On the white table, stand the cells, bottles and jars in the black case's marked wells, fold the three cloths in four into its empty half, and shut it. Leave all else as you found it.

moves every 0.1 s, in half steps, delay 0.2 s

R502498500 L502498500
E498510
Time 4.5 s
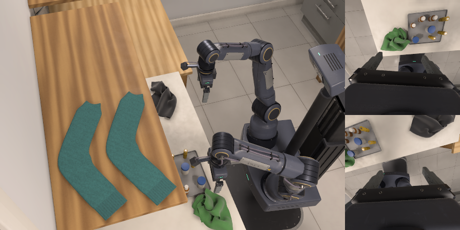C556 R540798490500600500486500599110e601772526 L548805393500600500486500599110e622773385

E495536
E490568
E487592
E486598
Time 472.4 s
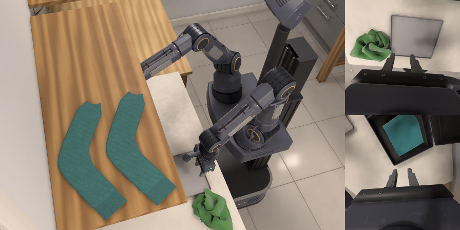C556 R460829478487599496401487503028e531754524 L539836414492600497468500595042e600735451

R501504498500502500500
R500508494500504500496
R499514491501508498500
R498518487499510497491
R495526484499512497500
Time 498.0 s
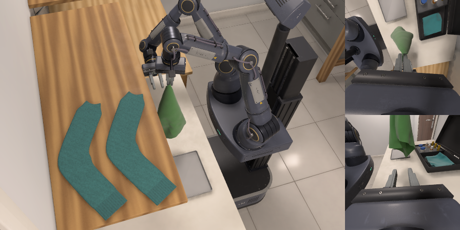C556 R492833520527524407404500472030e525759586 L505772477500600500400500502002e575746488

hold
hold
hold
hold
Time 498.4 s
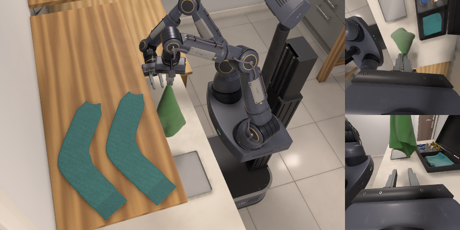C556 R492833520527524407404500472030e525759586 L505772477500600500400500502002e575746488

hold
hold
hold
hold
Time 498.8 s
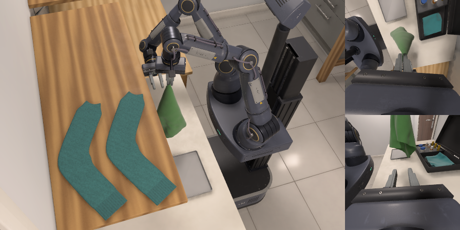C556 R492833520527524407404500472030e525759586 L505772477500600500400500502002e575746488

hold
hold
hold
hold
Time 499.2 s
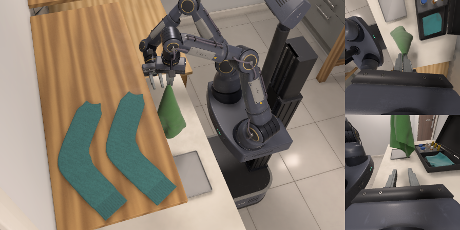C556 R492833520527524407404500472030e525759586 L505772477500600500400500502002e575746488

hold
hold
hold
hold
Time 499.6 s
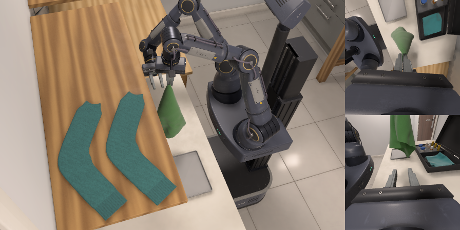C556 R492833520527524407404500472030e525759586 L505772477500600500400500502002e575746488

hold
hold
hold
hold
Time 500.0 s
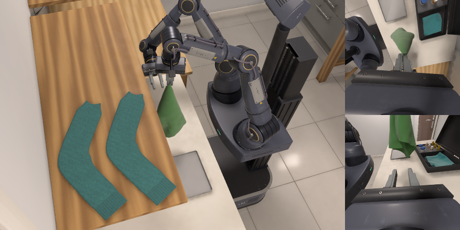C556 R492833520527524407404500472030e525759586 L505772477500600500400500502002e575746488

hold
hold
hold
hold
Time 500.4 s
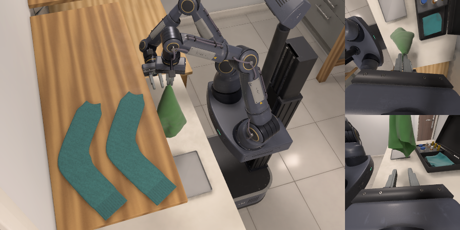C556 R492833520527524407404500472030e525759586 L505772477500600500400500502002e575746488

hold
hold
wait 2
Le504494487
Le509486473
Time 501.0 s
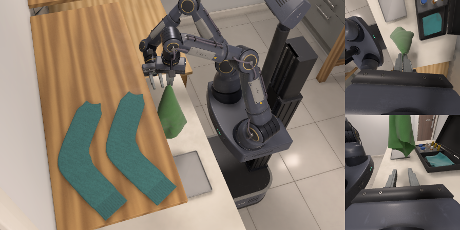C556 R492833520527524407404500472030e525759586 L505772477500600500400500502002e575746488

Le511484468
Le508486469
Le506488468
hold
